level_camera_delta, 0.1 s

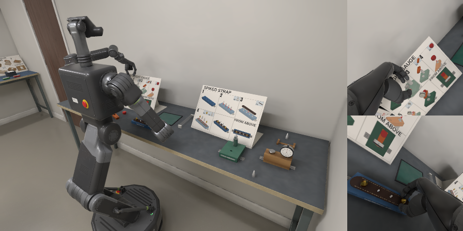R -225 658 1215, 1 100 1, 69 -1 72, 18, tips 15 30 125, 24 62 125, 6 64 126, -10 41 57, -22 41 52. L -365 397 1543, 0 100 0, -78 0 -62, 25, tips 15 -27 124, 24 -67 126, 6 -66 125, -10 -40 66, -21 -39 60. Base. Camera 699, -3 45 89, 100 7 0

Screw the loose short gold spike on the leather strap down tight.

R500499500500456500505t500497500i500503500m500502500r500499505l501498504 L500500500500500500499t500500500i500500500m500500500r500500500l500500500
